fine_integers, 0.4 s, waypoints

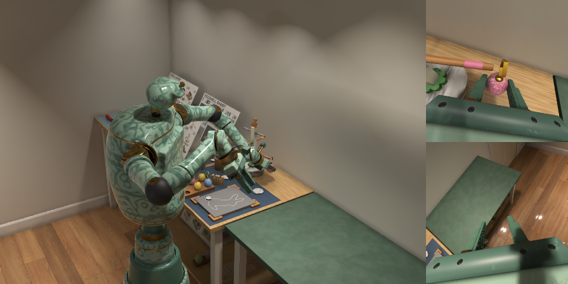R 486 -254 468, 61 -1 -80, -2 -100 -1, 46. L 475 616 83, 49 60 -64, 77 -63 0, 42. Base. Camera 696 -1762 1368, -20 88 -43, 97 23 0
48600,-25379,46841,29758,-313,10040,4570,47520,61562,8312,-23105,-10908,-10802,4242,0,0,0

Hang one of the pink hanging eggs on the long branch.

48612,-25366,46837,29758,-314,10041,4570,45566,63193,8222,-23138,-11056,-10649,3970,12,-8,0
